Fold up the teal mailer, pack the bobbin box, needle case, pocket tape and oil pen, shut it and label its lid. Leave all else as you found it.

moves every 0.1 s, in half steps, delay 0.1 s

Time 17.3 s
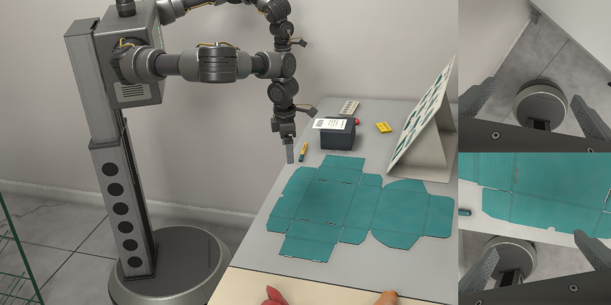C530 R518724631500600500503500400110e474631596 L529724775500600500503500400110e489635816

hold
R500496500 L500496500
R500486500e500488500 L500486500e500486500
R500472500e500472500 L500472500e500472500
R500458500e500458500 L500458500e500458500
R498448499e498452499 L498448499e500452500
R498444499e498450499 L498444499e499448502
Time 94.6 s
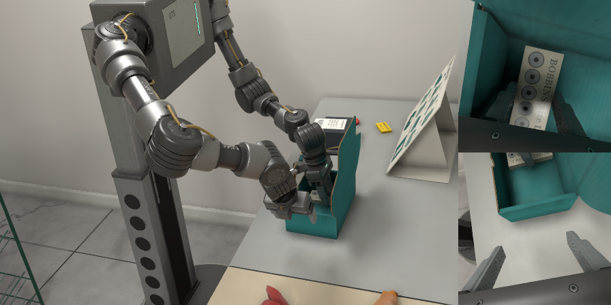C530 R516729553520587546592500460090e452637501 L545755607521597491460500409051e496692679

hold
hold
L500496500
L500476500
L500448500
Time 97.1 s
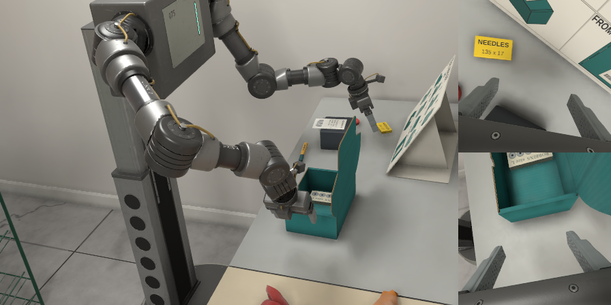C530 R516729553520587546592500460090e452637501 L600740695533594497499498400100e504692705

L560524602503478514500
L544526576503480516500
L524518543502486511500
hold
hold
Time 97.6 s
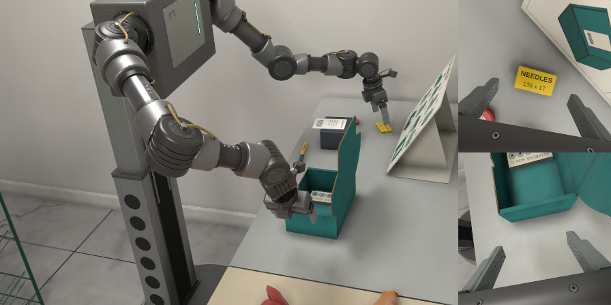C530 R516729553520587546592500460090e452637501 L611745714522597502513499401100e522680713

hold
hold
hold
L507530498500506500500
L512554496500510500500
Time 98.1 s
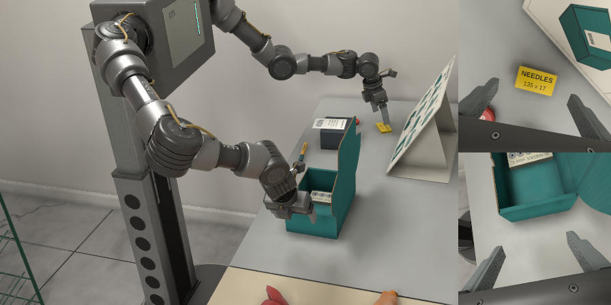C530 R516729553520587546592500460090e452637501 L611745714522597503513500401100e522680713

L513560499
L510544502
L506526500
L503512499
L500504500
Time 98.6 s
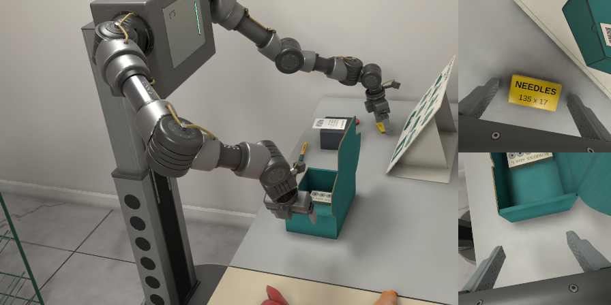C530 R516729553520587546592500460090e452637501 L613756713522597502509500400100e529674712

hold
hold
L500500500500500500466
L500500500
hold
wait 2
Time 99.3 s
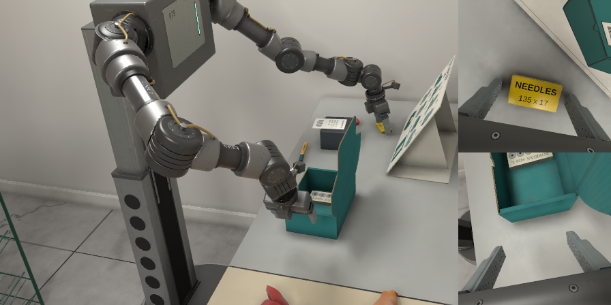C530 R516729553520587546592500460090e452637501 L613756713522597502509500400085e529673712

hold
L500498500
L500488500
L501474498500500500496
L497456497
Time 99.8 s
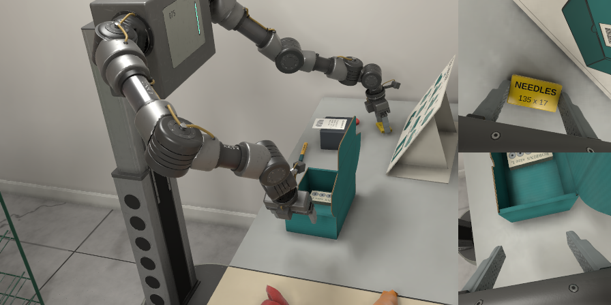C530 R516729553520587546592500460090e452637501 L613755713522597502509500400069e529674712

L494444493
L492440488e475520503
L490446486
L493466491
hold
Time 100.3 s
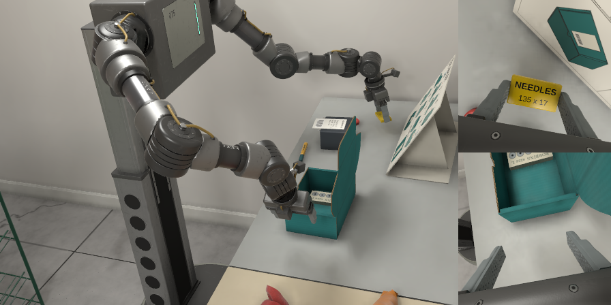C530 R516729553520587546592500460090e452637501 L612743711523597502509500400069e524678713

hold
hold
Le502498507
Le507492520
Le513484528
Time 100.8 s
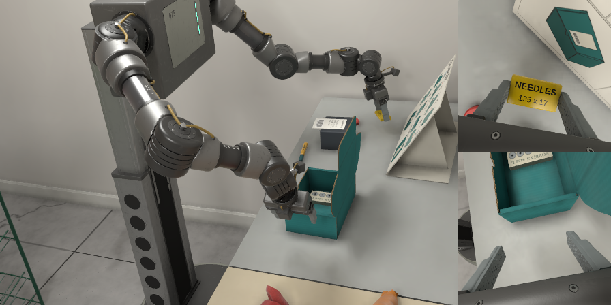C530 R516729553520587546592500460090e452637501 L612742711522597502509500400069e523679713

Le516478532
Le518476531
Le521474529
Le522472527
Le524468528
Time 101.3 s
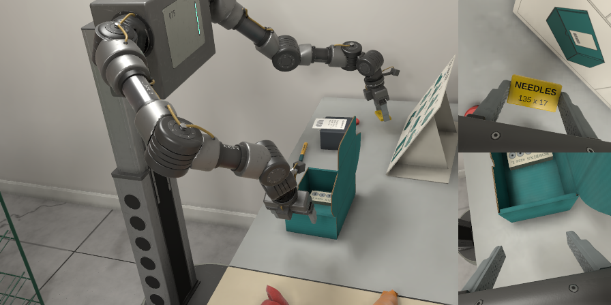C530 R516729553520587546592500460090e452637501 L612742711523597502509500400069e527674720

Le524466526
Le525464524
Le524464520
Le523464517
L494496493499504497500e514476520
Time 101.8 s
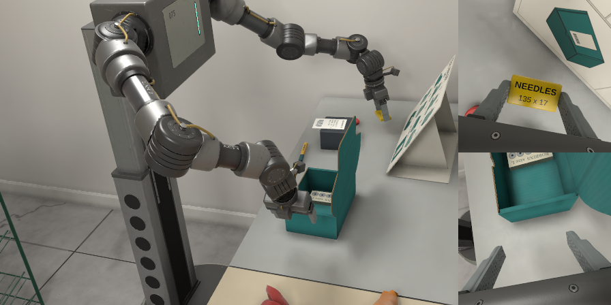C530 R516729553520587546592500460090e452637501 L612742711523597502509500400069e533666726

L482488474495510492500e486502531
L465480446490516488500e460530538
L442478416488520487500
L429478398488520487500
L421484387491518490500e454542504
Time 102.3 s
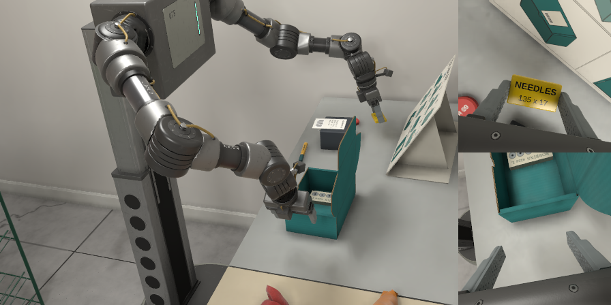C530 R516729553520587546592500460090e452637501 L604739699530595494499494400069e528668733

L423486387492514493500
L424488385493514495500
L422490385495514496500
L420490384497512497500
L422490385497510497500
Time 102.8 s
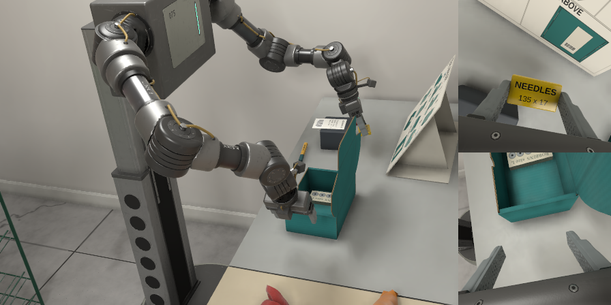C530 R516729553520587546592500460090e452637501 L585735672534593485486489402069e519678729

L422490385497510497500
L423492387497512497500
L423492387499512497500
L422492389500510500500
L421492387500510500500
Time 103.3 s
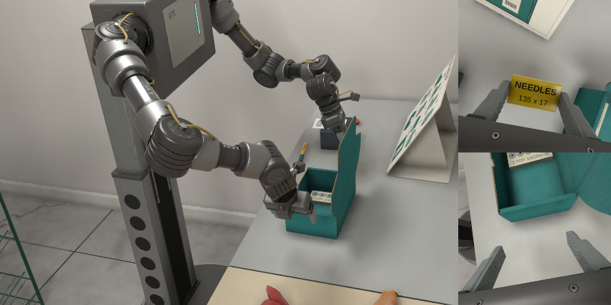C530 R516729553520587546592500460090e452637501 L567733645535592480477488403069e513686714

L422494385502510501500e459524401
L421496387502510501500e459518401
L419496386504510501500e463510405
L420498388504510501500e478498412
L421500387505510504500e483490410
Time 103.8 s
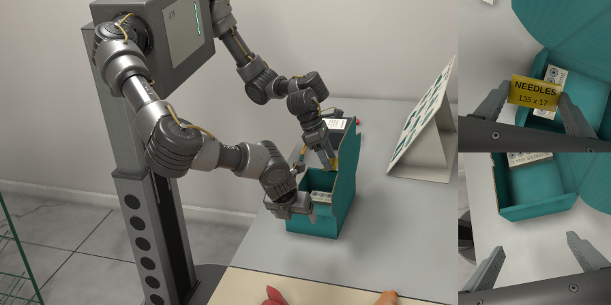C530 R516729553520587546592500460090e452637501 L548732617533592479469490405069e505691692

L422504389509510505500e488482408
L421510393512510509500e490472402
L423524398518512513500e494460393
L432544414521512517500e500458404
L458566448515510512500
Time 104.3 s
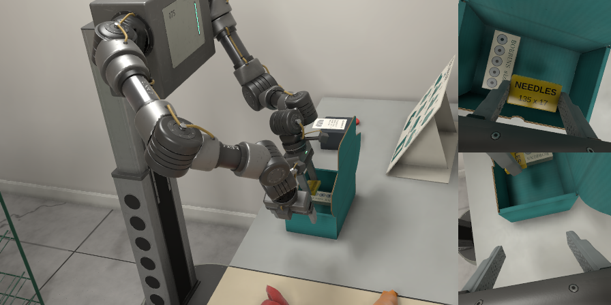C530 R516729553520587546592500460090e452637501 L529735592524596487462497408069e502686669

L484580481507504505500
L501578503
L504564506
L502548505
L500532500
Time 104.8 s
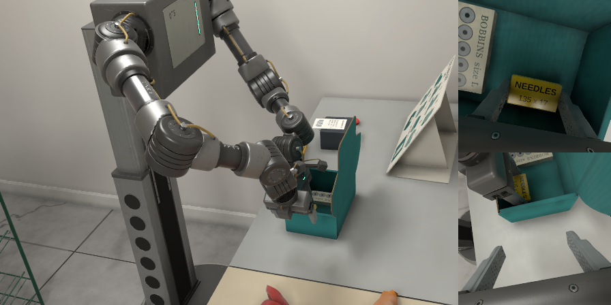C530 R516729553520587546592500460090e452637501 L526752587521597491459501409069e506680662

L500520500
L500512500500500500510
L499506502500500500507
hold
hold
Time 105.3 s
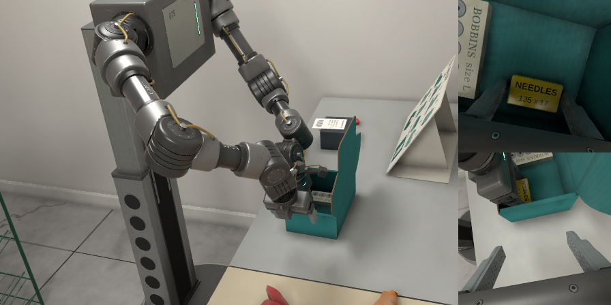C530 R516729553520587546592500460090e452637501 L526756587521597491459501409078e507680662

L500492500
L500470500
L500442500
L497418501
L500416500e476506489
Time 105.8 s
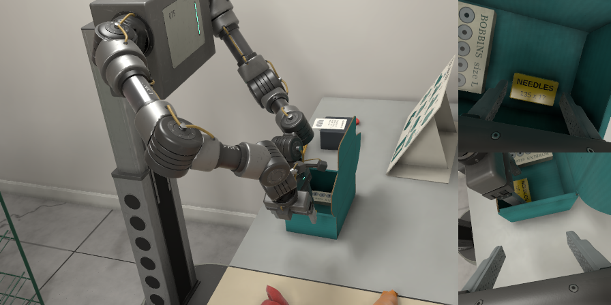C530 R516729553520587546592500460090e452637501 L526749587521597491459500409076e506681662

L500444500e482502487
hold
hold
hold
L517478522483506483500
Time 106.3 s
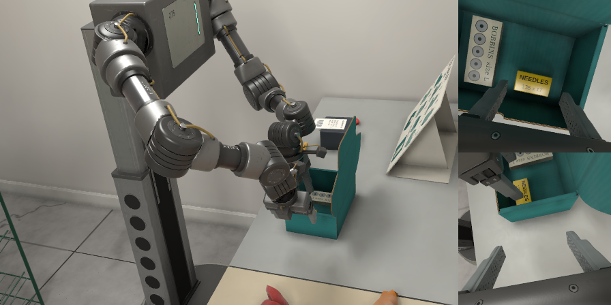C530 R516729553520587546592500460090e452637501 L526740587521597491459500409076e503682661

L534458547470510467500
L543456583467508464500
L550464605472500472506
L557474620477492483500e573482663
L560480623483488489500e563470655
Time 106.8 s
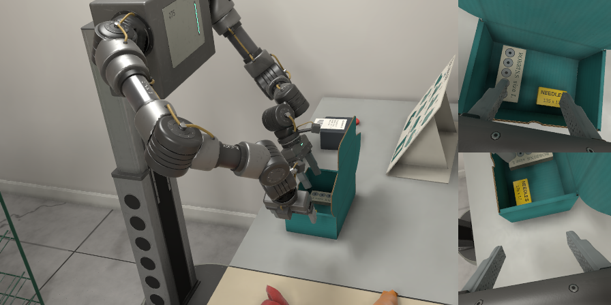C530 R516729553520587546592500460090e452637501 L535732603541587471456491411077e513685687

L558484623487484495500e545466641
L558488623491482496500e531464634
L559490627492478499500e516464626
L559494627493478502500e506462620
L559494627494476504500e499462611
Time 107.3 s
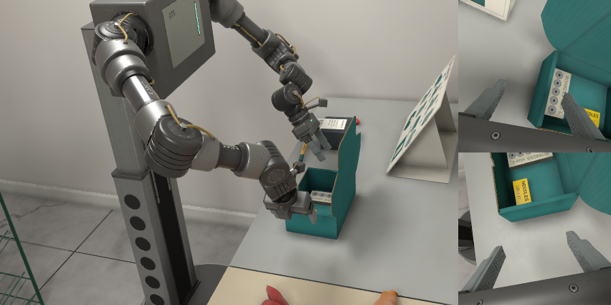C530 R516729553520587546592500460090e452637501 L549728633549582470469484406082e523677721

L559498627496476505500e493460602
L558500625496474505500e492458593
L558502625498474506500e491456586
L556504628499472508500e491452580
L557504631498472510500
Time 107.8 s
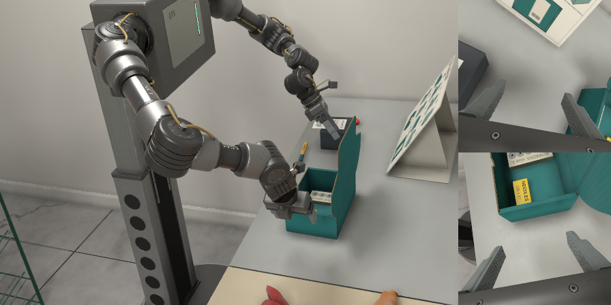C530 R516729553520587546592500460090e452637501 L563728663550583477489479403082e522668745

L555508630500470511500
L555510630502470511500
L554514628501468513500
L552516627503468516500
L551522626504466517500e506466524
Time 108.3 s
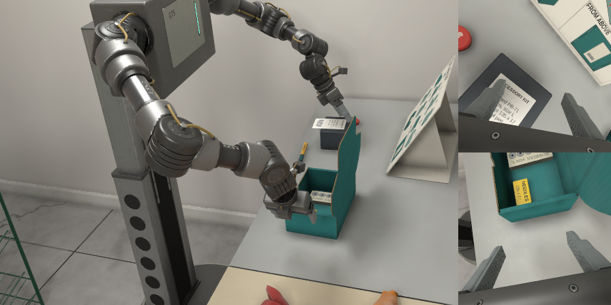C530 R516729553520587546592500460090e452637501 L576731694546588489516480403082e519657760

L547526625506464519500
L543538623508460524500
L536546614509458527500
L519556584511460528500
L504556553510468525500
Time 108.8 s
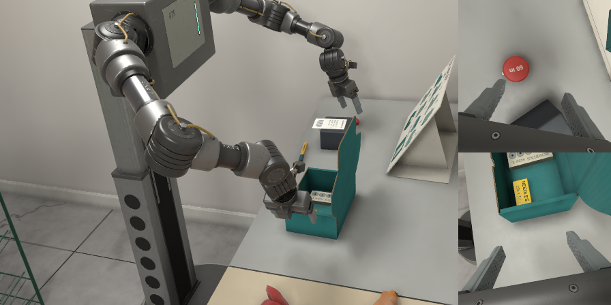C530 R516729553520587546592500460090e452637501 L586739723529595506548491413082e522652761

L497536520506480517500
L495516507
hold
L498500499
hold
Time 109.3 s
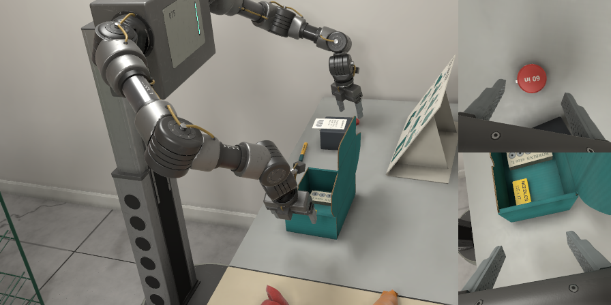C530 R516729553520587546592500460090e452637501 L586745728519597513559499419082e526655753

hold
hold
L501500496
hold
hold
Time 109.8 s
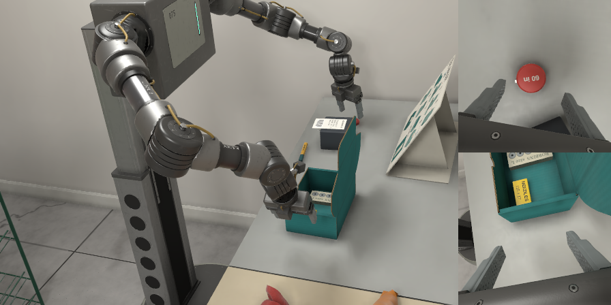C530 R516729553520587546592500460090e452637501 L586745728519597513559499419082e526656753

hold
L504526512502500501500
L507550522
L507558522
L506542513
